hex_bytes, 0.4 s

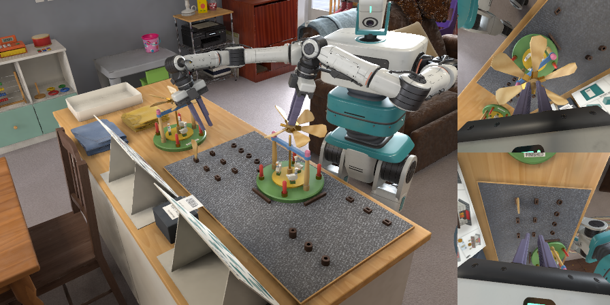R -140 693 1354, 34 93 -10, 85 -25 47, 22. L 169 611 1190, -24 97 8, -1 8 -100, 15. Base. Camera 889, -4 52 85, 100 7 0

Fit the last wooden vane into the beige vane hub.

A836048F0A55A826E7D3C8018047FA84680A9D9FF4800800800
